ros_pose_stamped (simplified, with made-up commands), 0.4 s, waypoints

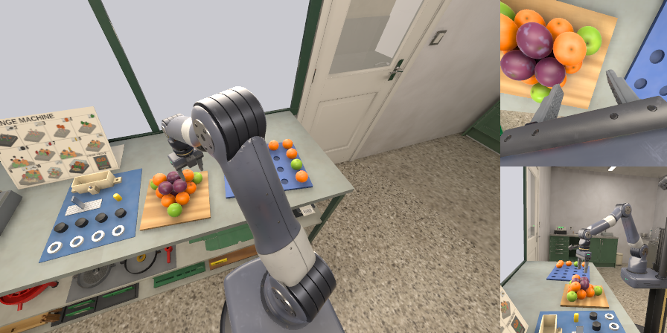R 533 217 135, 3 2 -100, 42 -91 -1, 70. Base. Camera 16 132 703, 63 -19 -75, -29 -96 0
pose: {position: {x: 0.5335, y: 0.2167, z: 0.1348}, orientation: {x: -0.977, y: -0.214, z: -0.014, w: 0.006}}
gripper: {position: 0.0697}
base: {forward: 0.0000, left: 0.0000, turn_left: 0.000}

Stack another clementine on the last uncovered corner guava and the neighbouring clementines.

pose: {position: {x: 0.5837, y: 0.0712, z: 0.1260}, orientation: {x: -0.971, y: -0.235, z: -0.036, w: 0.010}}
base: {forward: -0.0001, left: 0.0002, turn_left: 0.000}
